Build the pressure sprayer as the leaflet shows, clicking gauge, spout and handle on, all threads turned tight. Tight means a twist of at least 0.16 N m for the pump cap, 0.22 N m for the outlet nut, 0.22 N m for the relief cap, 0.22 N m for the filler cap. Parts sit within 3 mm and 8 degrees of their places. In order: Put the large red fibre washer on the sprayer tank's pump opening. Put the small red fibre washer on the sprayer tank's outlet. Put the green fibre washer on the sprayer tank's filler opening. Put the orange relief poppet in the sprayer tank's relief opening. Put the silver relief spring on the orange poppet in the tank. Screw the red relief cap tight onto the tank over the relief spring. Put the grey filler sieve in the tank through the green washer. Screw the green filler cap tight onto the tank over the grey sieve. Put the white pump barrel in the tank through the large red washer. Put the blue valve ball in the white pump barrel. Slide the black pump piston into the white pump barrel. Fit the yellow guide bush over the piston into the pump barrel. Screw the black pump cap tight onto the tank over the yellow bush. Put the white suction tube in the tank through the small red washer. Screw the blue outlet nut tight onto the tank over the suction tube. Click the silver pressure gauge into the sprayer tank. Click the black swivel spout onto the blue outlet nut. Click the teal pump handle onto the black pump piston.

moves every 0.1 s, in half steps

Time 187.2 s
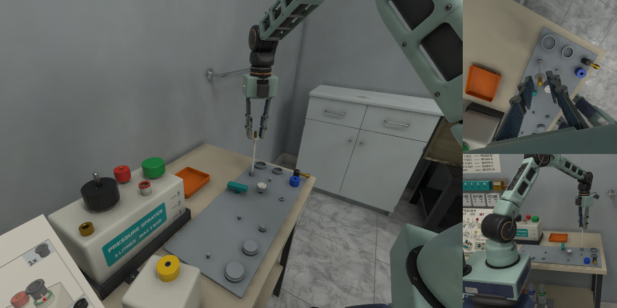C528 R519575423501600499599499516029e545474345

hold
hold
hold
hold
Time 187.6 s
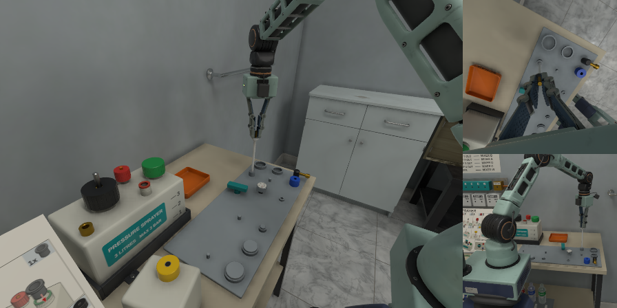C528 R519575423501600499599499516009e545474345

hold
hold
R500486500
R499470497
R492454491500496500500
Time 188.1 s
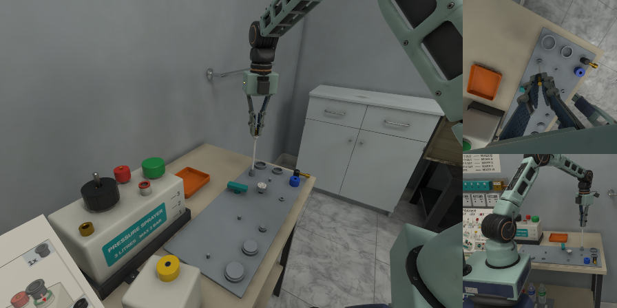C528 R519572423501600499599499516009e545473344

R481446481500492500500
R458444459500484500500
R440444437500476500500
R431448427500472500500
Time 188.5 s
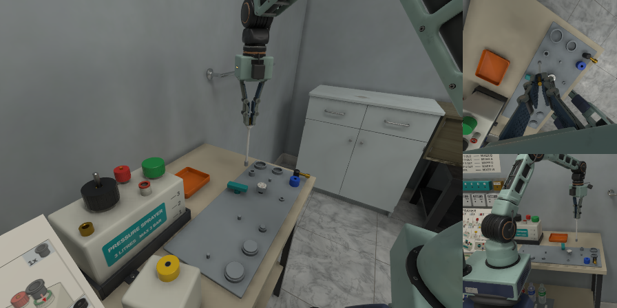C528 R512562416501600500597499525009e545467337

R430454425498472499500
R426456422498472499500
R426458422498470499500
R424460421498470499500
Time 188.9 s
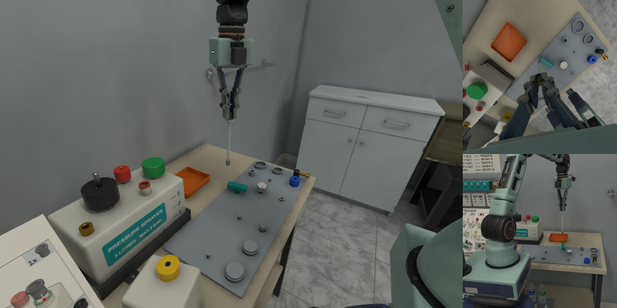C528 R494550397501600500588499548009e544462327

R426462424498470499500
R424460421500470500500
R426460422500470500500
R424460421499470502500
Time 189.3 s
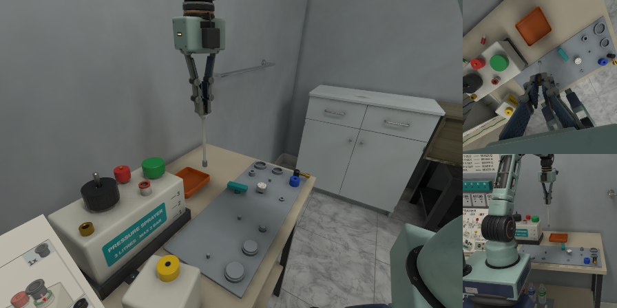C528 R477541380502600501574498567009e541460320

R424462421497470501500
R424464421498470499500
R424468423500470500500
R427474426500472500500
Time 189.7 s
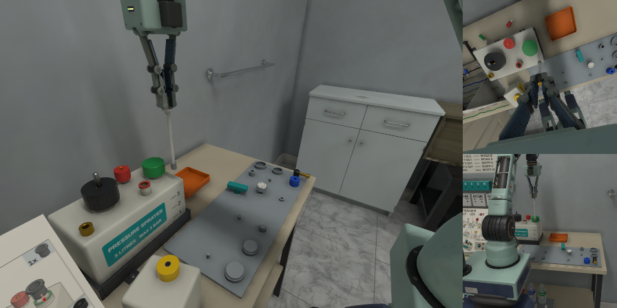C528 R460533362502600501557498582009e535462316

R434482431499474502500
R453500451499480502500
R475512473500490500500
R488510490
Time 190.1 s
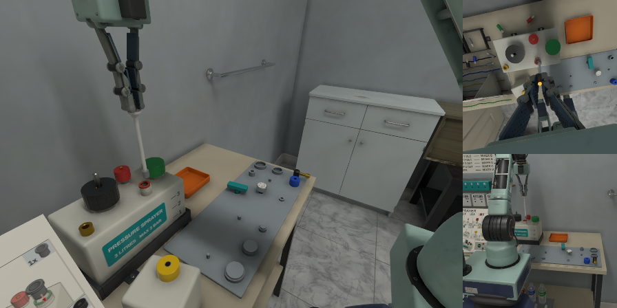C528 R450532351502600501544498590009e529465314

R497504497499498502500
hold
hold
R498502499498500499500
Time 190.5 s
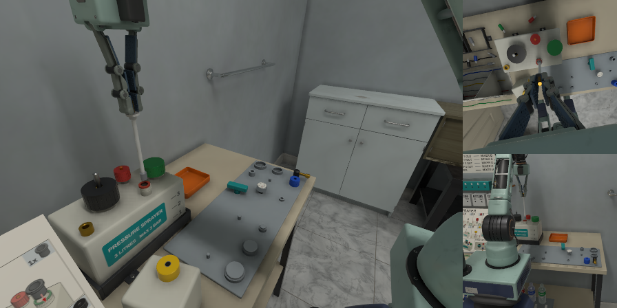C528 R450532351501600501543499590009e530465314

R499506497
R499512497
R501514498
R500514500
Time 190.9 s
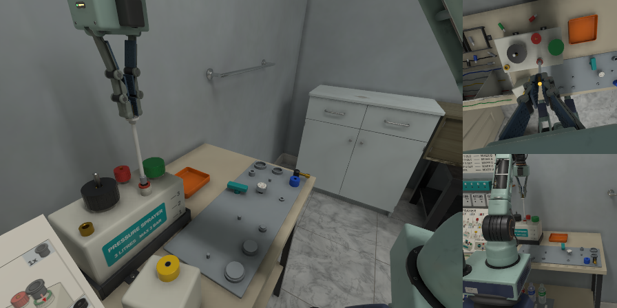C528 R449535350501600500543499590009e529465314

R499514502
R499520502
R499530502
R500548500
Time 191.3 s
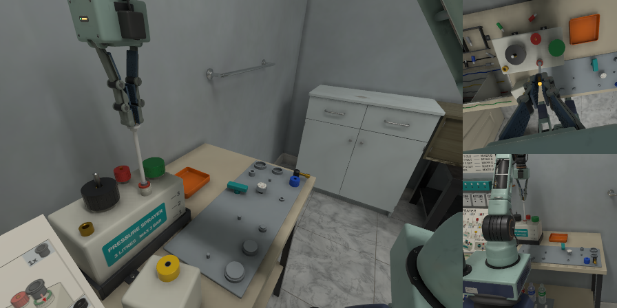C528 R449539351501600500543499590009e529465315

R500564500
R500572500
R499574502500502500500
R499574502
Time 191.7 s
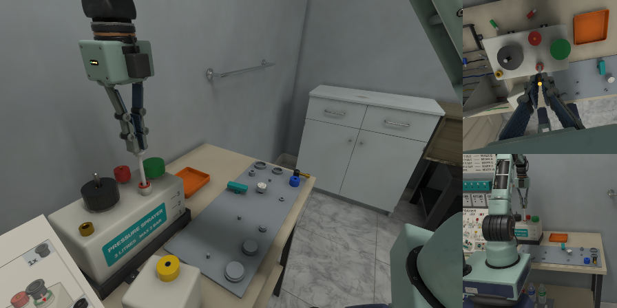C528 R449555351502600500544499590009e527467315

R500572500500500500500
R500562500
R500550500
R500538500
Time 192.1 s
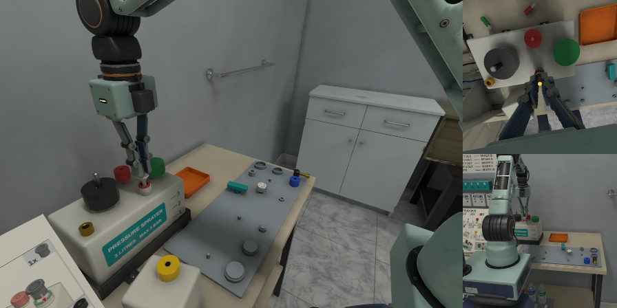C528 R449569351502600500544499590009e524470317

R500524500
R500512500
hold
hold
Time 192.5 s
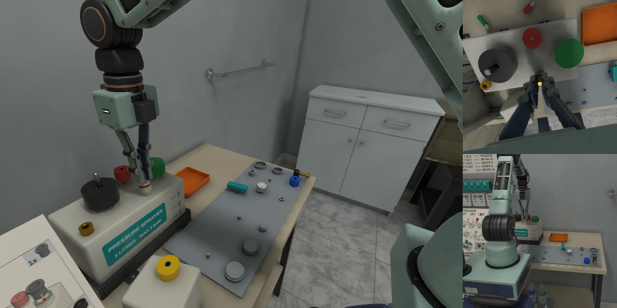C528 R449572351502600500544499590009e524470317

R500502500500500500511
hold
hold
hold
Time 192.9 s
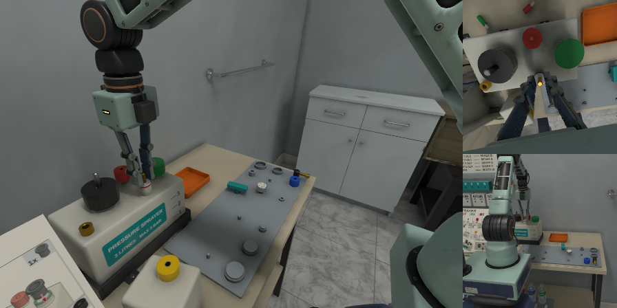C528 R449572351502600500544499590020e524470317

R500500500
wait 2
R500484500
R502468501
R515458507500496500500
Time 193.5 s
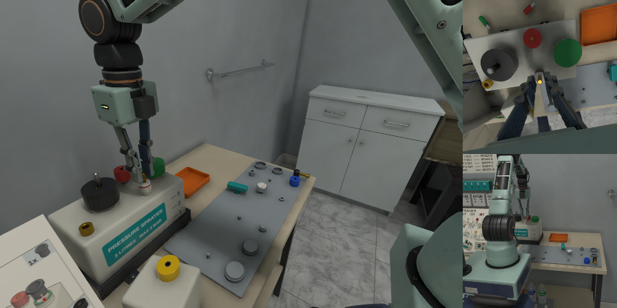C528 R449569351502600500544499590020e525469317

R532462519500490500500
R564484537500480500500
R591508550500472500530
R603522558500468500500
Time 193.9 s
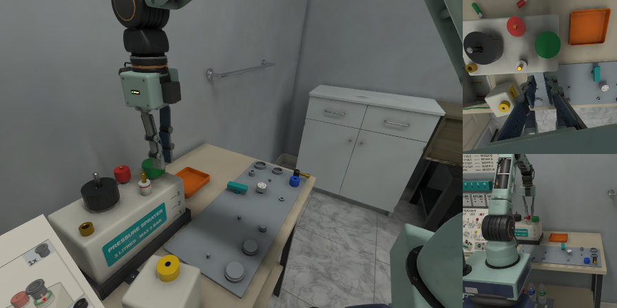C528 R463565358501600500530499595021e534463318

R603528558500468500500
R602534556501470498500
R603536558501468498500
R599534557500468500500
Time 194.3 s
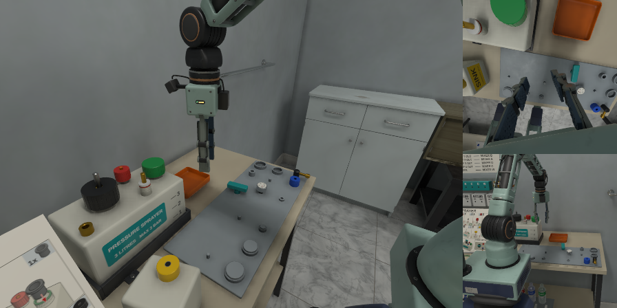C528 R483571369501600500509500600050e545459322

R599534557500470500500
R602536556501470498500
R601536558501468498500
R601534558501468498500
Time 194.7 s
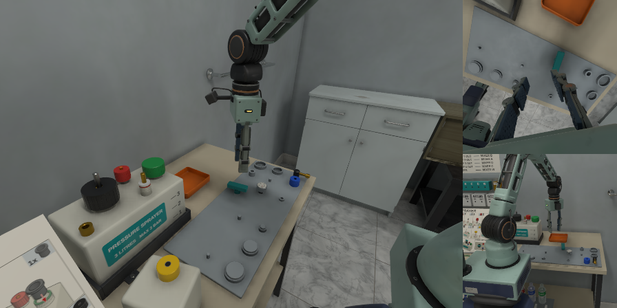C528 R508580384501600500482500598050e553459327

R602534556501468498500
R604536556500468500500
R603538558502470501500
R601538558503470499500
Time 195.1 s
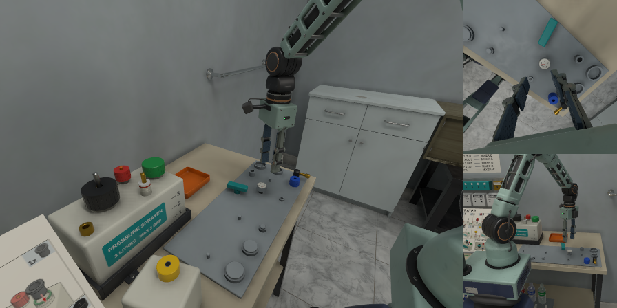C528 R528587395500600500462501592050e561461336

R598540554501470498500
R592546553500470500500
R582548545502474501500
R557542531503482499500
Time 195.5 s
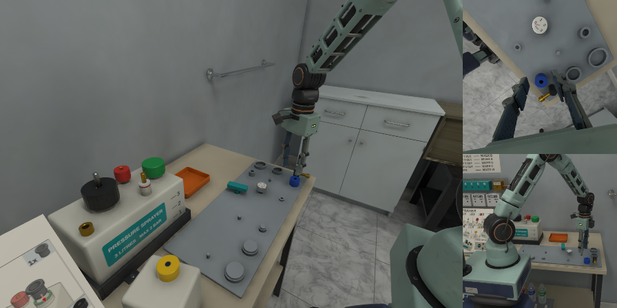C528 R551598408500600500440500580050e570467346

R529532515503492499500
R508516507
hold
R500500500
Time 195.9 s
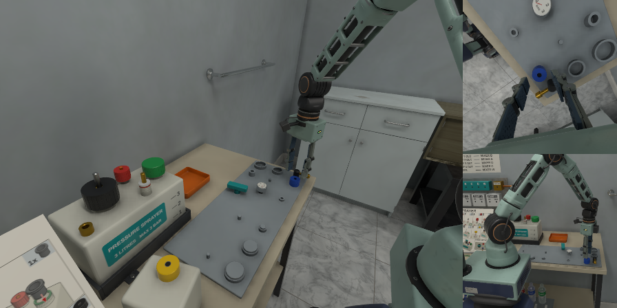C528 R555602410500600500437500578050e571469349

hold
R500502500
R500508500
R500514500
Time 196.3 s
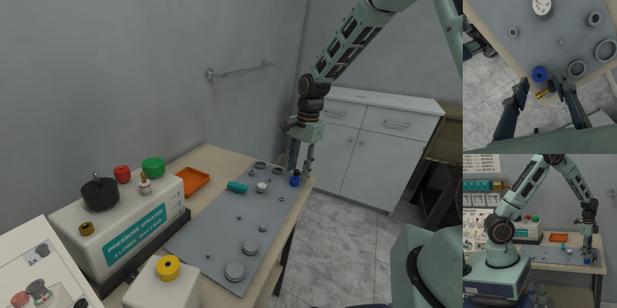C528 R555604410500600501437500578050e571469350

R500518500
R500520500
R501526498
R500532500
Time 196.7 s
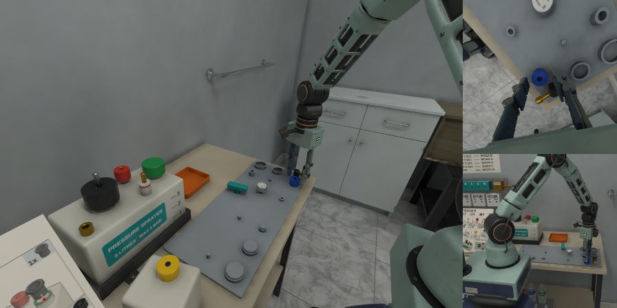C528 R555609409500600501437500578050e570472352

R500526500
R500518500
hold
hold
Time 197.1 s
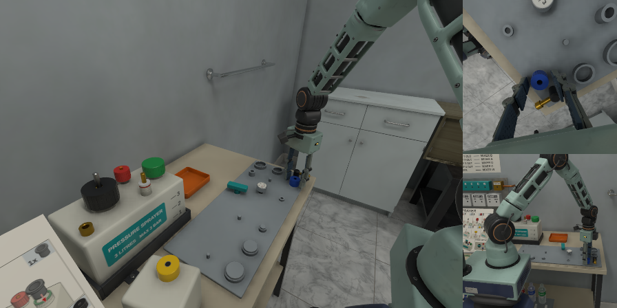C528 R555612410500600501437500578050e570474355

R500500500
R500500500500498500472
hold
hold
hold
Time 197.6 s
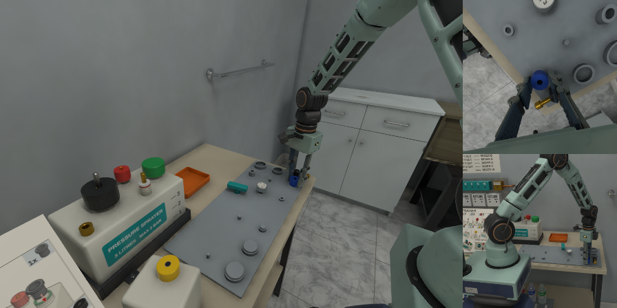C528 R555612409500600501436500577033e570474355

hold
hold
hold
hold
R497486497
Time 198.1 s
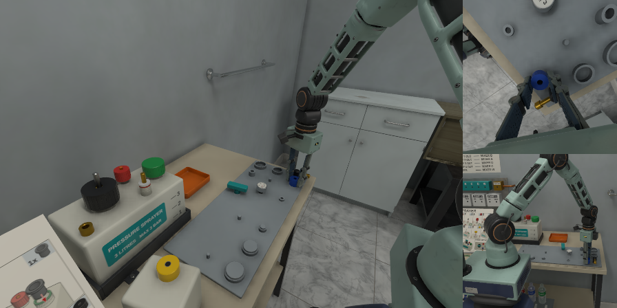C528 R555612410500600501436500577032e570474355

R488470492500496500500
R462454480500484500500
R438448465498474499500
R418446455498468499500
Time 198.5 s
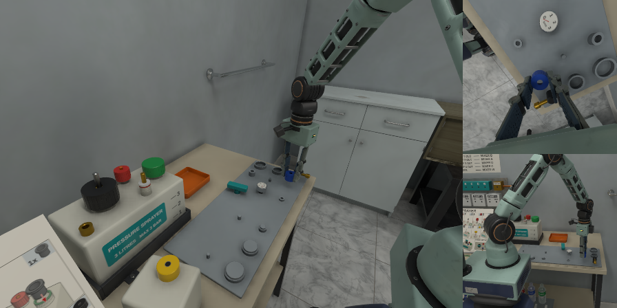C528 R547603405500600501428499570032e568468348

R411448450498464499500
R407452449500462500500
R406454447500462500500
R404456446498462499500
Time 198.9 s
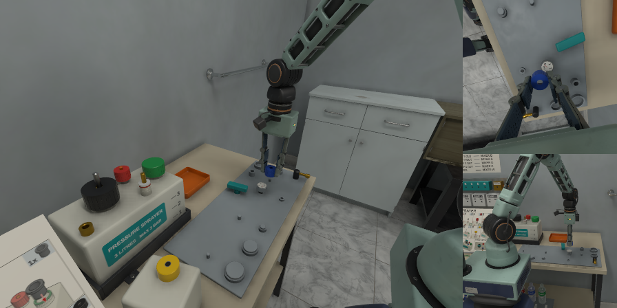C528 R529593396500600501413500550032e563462339

R404458446497462501500
R406458447497462501500
R405456449499462502500
R405456449500462500500
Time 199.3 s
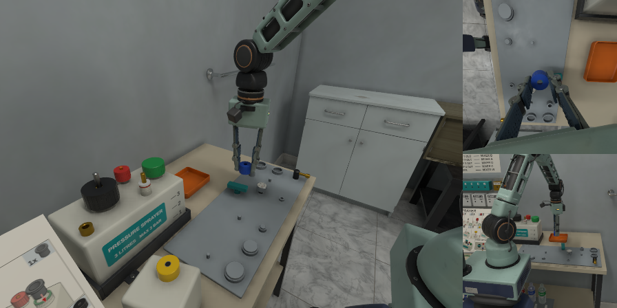C528 R506582382500600501402500519032e558460333

R406458447500462500500
R406458447497462501500
R406458447497462501500
R406458447500462500500
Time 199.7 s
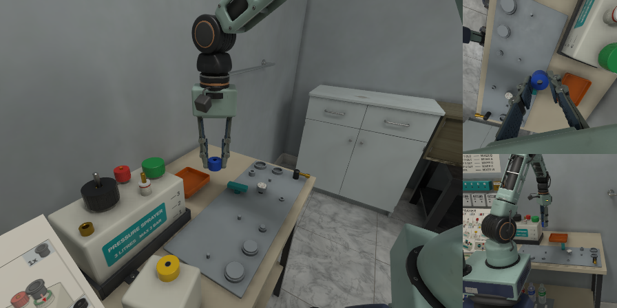C528 R487574372500600500400500493032e552461331

R404458446500460500500
R403460448499460502500
R403462448499462502500
R409470450500464500500
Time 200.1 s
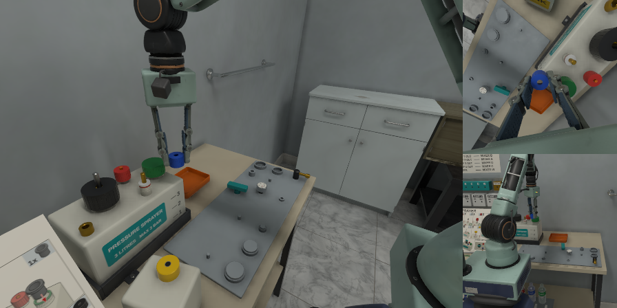C528 R463564359500600500408500461032e542465331

R415480452500466500500
R439498466499476502500
R468510481499486502500
R487510494
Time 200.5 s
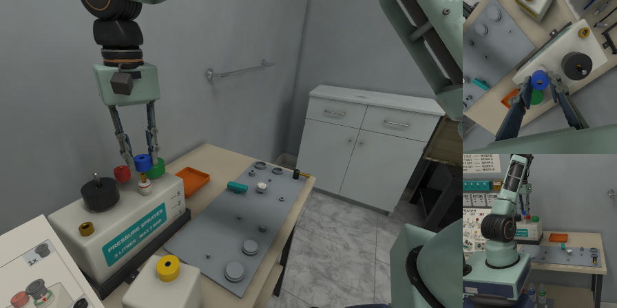C528 R450562351500600500417500444032e533470331

hold
hold
hold
R500502500
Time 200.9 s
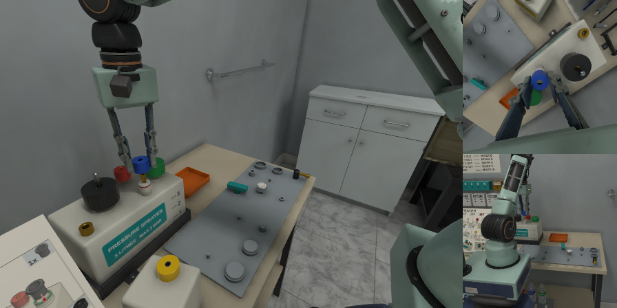C528 R449563351500600500418500443032e533471331

R501506498
R501514498
R500520500
R499524502
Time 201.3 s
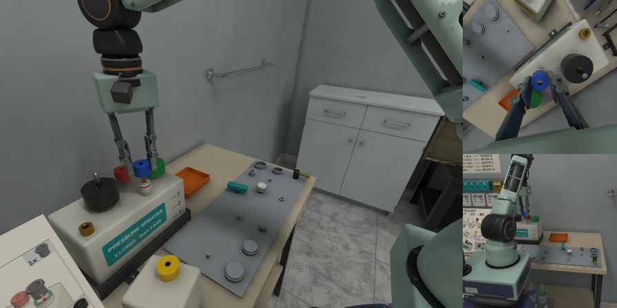C528 R449566350500600500418500443032e532471332

R500524500
R500526500
R502526501
R500524500
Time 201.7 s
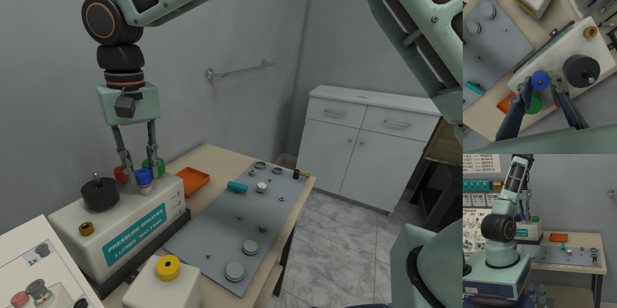C528 R449571350500600500418500443032e531473333

R500520500
R500512500
hold
R499502502502500501500
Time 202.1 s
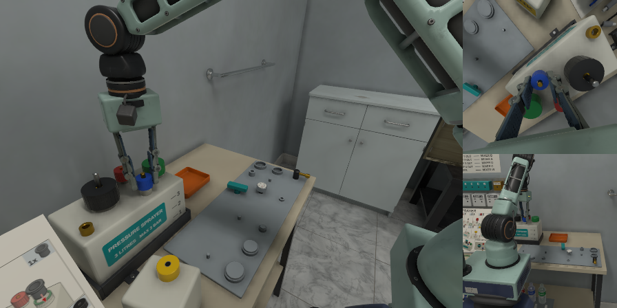C528 R449574350500600500418500443032e531473333

hold
hold
R499502502500548500500
R499502502500596500500
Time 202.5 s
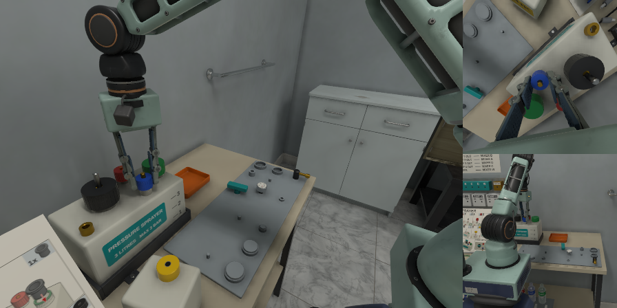C528 R449574350500600500410500456032e530473332

R499502502502614501500
R499502502502614501500
R499502502500614500500
R499502502500614500500
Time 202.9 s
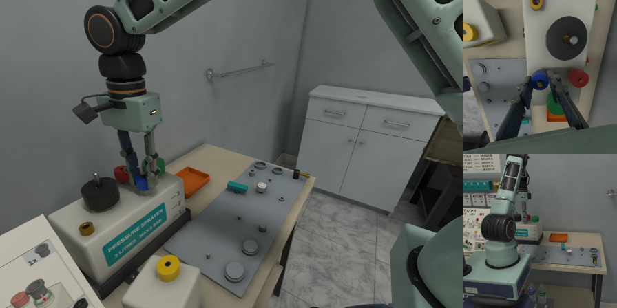C528 R450574350500600500408500539032e528471326

R499502502502614501500
R500502500502612501500
R500502500500614500500
R500502500500614500500
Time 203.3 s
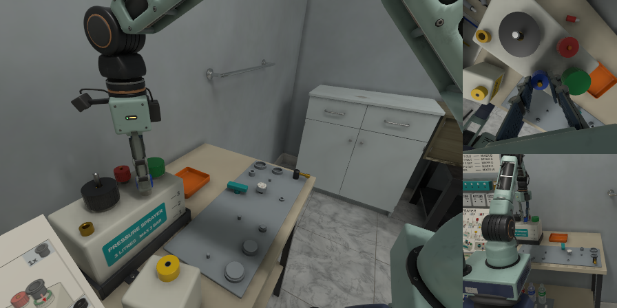C528 R450574350500600500472500596032e526470321

R500502500500612500500
R498502499500612500500
R498502499500612500500
R498502499500614500500
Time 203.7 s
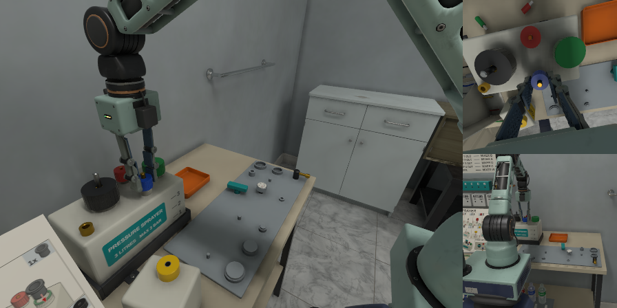C528 R450574350501600500555499584032e523470315

R498502499500614500500
R498502499500614500500
R498502499500614500500
R498502499499612502500
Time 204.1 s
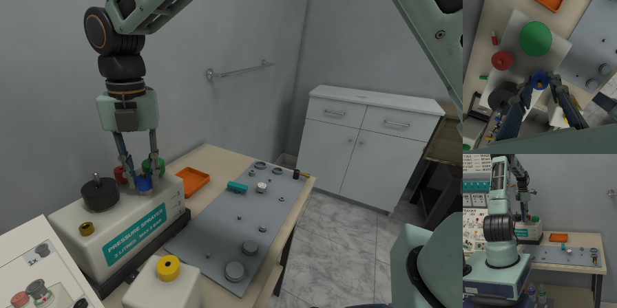C528 R450574350501600500598499522032e520471310

R498502499497612501500
R496502499497614501500
R496502499500614500500
R497502497500614500500
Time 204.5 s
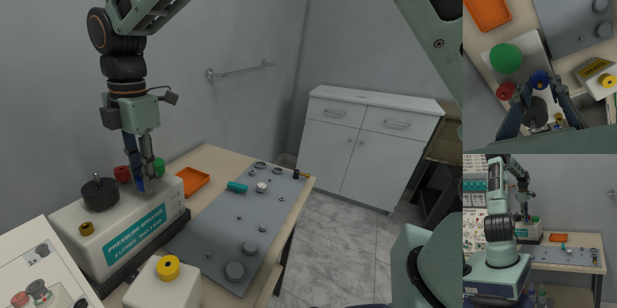C528 R450574351500600500572499431032e518472305

R497502497500612500500
R496502499498604499500
R496502499499566502500
hold
